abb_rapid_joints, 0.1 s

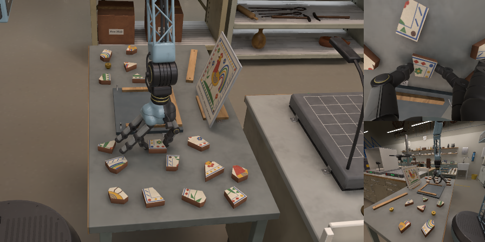R joints -13 80 -21 103 92 21 88, 588 -57 29, -3 0 -100, -99 -15 3, 49, tips 0 -37 176, 30 125 156, 0 35 179, -30 125 156. Torso joints 854. Base. Camera 350 -1277 1013, 21 79 -58, 98 -21 7
MoveAbsJ [-13.2,80.2,-20.9,103.3,92.3,20.9,87.9], vmax, fine, tool0;
g_MoveTo 48.5;
Set_thumb [0.0,-36.7,175.9];
Set_index [30.3,125.4,156.4];
Set_middle [0.0,35.1,178.8];
Set_ring [-30.3,125.4,156.3];
Set_torso [853.6];
Set_base [0.0,0.0,0.0];

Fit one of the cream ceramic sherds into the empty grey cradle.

MoveAbsJ [-13.2,79.9,-20.9,103.6,92.3,20.8,87.8], vmax, fine, tool0;
g_MoveTo 33.5;
Set_thumb [0.0,-31.1,174.9];
Set_index [30.3,127.7,154.0];
Set_middle [0.0,28.4,177.5];
Set_ring [-30.3,127.7,154.0];
